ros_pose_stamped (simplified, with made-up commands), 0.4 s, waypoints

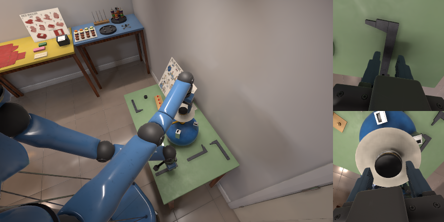R 711 -2 328, 0 0 -100, 33 -95 0, 65. L 467 -121 55, -3 2 -100, -34 -94 0, 32. Base. Camera 282 -352 1046, 39 45 -80, 72 -69 -4
right_pose: {position: {x: 0.7106, y: -0.0022, z: 0.3277}, orientation: {x: -0.986, y: -0.165, z: 0.001, w: 0.001}}
right_gripper: {position: 0.0647}
left_pose: {position: {x: 0.4666, y: -0.1213, z: 0.0546}, orientation: {x: -0.985, y: 0.171, z: 0.016, w: 0.005}}
left_gripper: {position: 0.0317}
base: {forward: 0.0000, left: 0.0000, turn_left: 0.000}

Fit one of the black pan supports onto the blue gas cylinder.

right_pose: {position: {x: 0.7106, y: -0.0024, z: 0.3277}, orientation: {x: -0.986, y: -0.165, z: 0.001, w: 0.000}}
left_pose: {position: {x: 0.4619, y: -0.1183, z: 0.0133}, orientation: {x: -0.986, y: 0.168, z: 0.017, w: 0.002}}
base: {forward: 0.0001, left: 0.0001, turn_left: 0.000}
